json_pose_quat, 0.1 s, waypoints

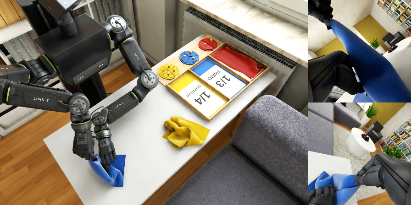R 503 -241 188, 7 -5 -100, 76 -64 9, 0, tips 8 38 105, 15 42 105, 5 38 53, -9 36 47, -18 35 42. L 510 -219 37, 63 -30 -72, -64 32 -70, 17, tips 12 -19 105, 13 -60 105, 5 -36 63, -8 -33 55, -18 -33 50. Base. Camera 896 -265 926, -45 37 -81, 69 73 -5
{"right": {"position": [0.503, -0.241, 0.188], "rotation": [0.038, 0.905, 0.422, 0.022], "gripper": 0.000, "thumb": [0.008, 0.038, 0.105], "index": [0.015, 0.042, 0.105], "middle": [0.005, 0.038, 0.053], "ring": [-0.009, 0.036, 0.047], "little": [-0.018, 0.035, 0.042]}, "left": {"position": [0.510, -0.219, 0.037], "rotation": [0.201, -0.491, 0.786, -0.316], "gripper": 0.017, "thumb": [0.012, -0.019, 0.105], "index": [0.013, -0.060, 0.105], "middle": [0.005, -0.036, 0.063], "ring": [-0.008, -0.033, 0.055], "little": [-0.018, -0.033, 0.050]}, "base": [0.000, 0.000, 0.000]}

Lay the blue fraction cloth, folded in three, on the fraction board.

{"right": {"position": [0.503, -0.241, 0.187], "rotation": [0.039, 0.905, 0.422, 0.021], "gripper": 0.001, "thumb": [0.015, 0.058, 0.097], "index": [0.019, 0.022, 0.096]}, "left": {"position": [0.517, -0.219, 0.038], "rotation": [0.201, -0.491, 0.786, -0.318], "gripper": 0.016, "thumb": [0.013, -0.019, 0.105], "ring": [-0.008, -0.033, 0.054]}, "base": [0.000, 0.000, -0.001]}
